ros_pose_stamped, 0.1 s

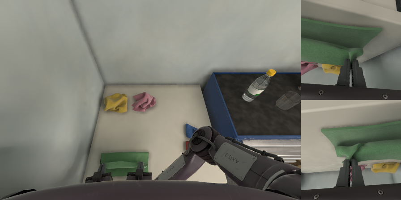R 274 50 857, 79 -1 -62, 1 100 0, 3. L 263 246 857, 77 16 -62, -20 98 0, 4. Base. Head 0 54. Camera 124 2 1644, 58 0 -81, 0 -100 0
right_pose: {position: {x: 0.2738, y: 0.0498, z: 0.8569}, orientation: {x: 0.004, y: 0.899, z: -0.002, w: 0.438}}
right_gripper: {position: 0.0029}
left_pose: {position: {x: 0.2625, y: 0.2455, z: 0.8570}, orientation: {x: -0.092, y: 0.895, z: 0.043, w: 0.435}}
left_gripper: {position: 0.0040}
base: {forward: 0.0000, left: 0.0000, turn_left: 0.000}
head: {pan: 0.000, tilt: 0.950}

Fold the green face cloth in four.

right_pose: {position: {x: 0.2596, y: 0.0494, z: 0.8435}, orientation: {x: 0.004, y: 0.899, z: -0.002, w: 0.437}}
right_gripper: {position: 0.0000}
left_pose: {position: {x: 0.2493, y: 0.2462, z: 0.8434}, orientation: {x: -0.094, y: 0.894, z: 0.044, w: 0.435}}
left_gripper: {position: 0.0000}
base: {forward: 0.0001, left: 0.0000, turn_left: 0.000}
